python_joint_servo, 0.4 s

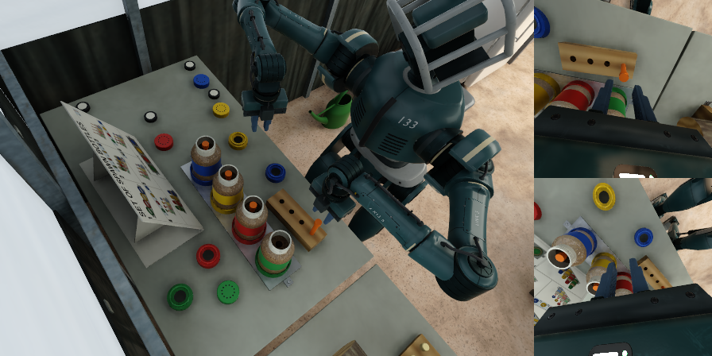R joints 118 53 -98 119 112 -95 1, 368 -200 243, 0 -1 -100, -91 42 0, 23. L joints 100 33 -91 119 100 -90 86, 358 85 169, 0 1 -100, 0 100 1, 34. Torso joints 353. Base. Camera 798 262 996, -39 -36 -85, -80 59 12
right.servo_j([2.057, 0.918, -1.709, 2.079, 1.948, -1.658, 0.012])
right.gripper.move(0.023)
left.servo_j([1.750, 0.575, -1.594, 2.073, 1.742, -1.574, 1.499])
left.gripper.move(0.034)
torso.move(0.353)
base.move(0.000, 0.000, 0.000)

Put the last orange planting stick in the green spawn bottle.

right.servo_j([2.056, 0.915, -1.708, 2.075, 1.953, -1.659, 0.011])
left.servo_j([1.723, 0.591, -1.606, 2.085, 1.710, -1.548, 1.495])
